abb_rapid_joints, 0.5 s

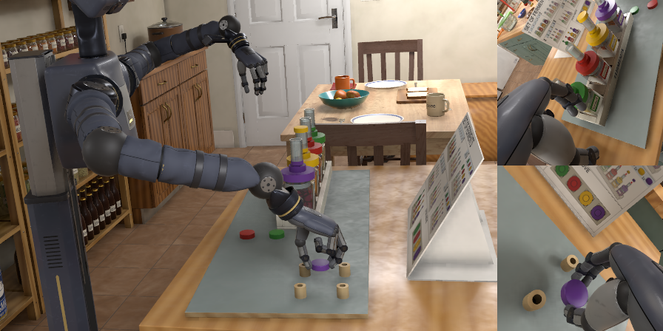R joints 69 78 -86 85 84 -36 5, 553 -503 58, 0 0 -100, 100 8 0, 31, tips 15 23 124, 24 70 126, 6 70 125, -10 40 61, -21 41 54. L joints 104 82 -88 108 114 -70 -32, 466 332 284, 7 0 -100, -53 85 -3, 50, tips 15 -14 124, 23 -79 126, 7 -79 125, -10 -41 66, -21 -40 59. Torso joints 675. Base. Camera 399 -1856 669, 2 96 -28, 100 -4 -8
T_ROB_R: MoveAbsJ [68.8,77.9,-85.9,84.9,84.1,-36.1,4.7], vmax, fine, tool0;
T_ROB_R: g_MoveTo 31.3;
T_ROB_R: Set_thumb [15.1,23.4,124.2];
T_ROB_R: Set_index [23.9,69.6,125.6];
T_ROB_R: Set_middle [6.3,69.6,125.1];
T_ROB_R: Set_ring [-9.7,39.9,60.6];
T_ROB_R: Set_little [-20.7,40.5,54.5];
T_ROB_L: MoveAbsJ [104.4,81.6,-87.5,108.1,114.4,-69.9,-32.4], vmax, fine, tool0;
T_ROB_L: g_MoveTo 50.2;
T_ROB_L: Set_thumb [15.1,-14.2,124.3];
T_ROB_L: Set_index [23.4,-79.3,125.5];
T_ROB_L: Set_middle [6.6,-79.4,125.2];
T_ROB_L: Set_ring [-10.0,-40.5,66.1];
T_ROB_L: Set_little [-21.1,-39.6,59.0];
Set_torso [674.8];
Set_base [0.0,0.0,0.0];

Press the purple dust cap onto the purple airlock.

T_ROB_R: MoveAbsJ [80.8,73.5,-84.4,100.1,73.4,-57.9,26.7], vmax, fine, tool0;
T_ROB_R: g_MoveTo 16.1;
T_ROB_R: Set_thumb [15.9,37.9,121.2];
T_ROB_R: Set_index [22.8,62.1,124.1];
T_ROB_R: Set_middle [6.3,62.7,123.1];
T_ROB_R: Set_ring [-9.7,40.7,57.3];
T_ROB_R: Set_little [-20.9,40.9,52.2];
T_ROB_L: MoveAbsJ [104.5,81.6,-87.5,108.0,114.5,-70.0,-32.3], vmax, fine, tool0;
T_ROB_L: g_MoveTo 50.0;
T_ROB_L: Set_thumb [15.3,-13.5,124.3];
T_ROB_L: Set_index [23.3,-79.2,125.5];
T_ROB_L: Set_ring [-10.1,-40.5,66.3];
T_ROB_L: Set_little [-20.8,-39.6,59.0];
Set_torso [673.7];
